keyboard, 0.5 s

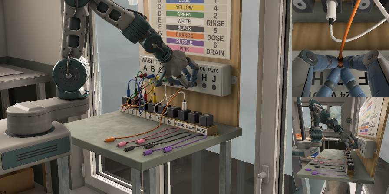R 156 356 1766, 56 65 51, -14 -54 83, 9, tips 0 -18 155, 18 0 155, 0 10 153, -10 0 153. Base. Camera 523, -1 23 97, 100 2 0

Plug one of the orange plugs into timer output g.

> d3 w3 x9 thumb 0 4 -3 index -6 0 -4 middle 0 -6 -4 ring 6 0 -4
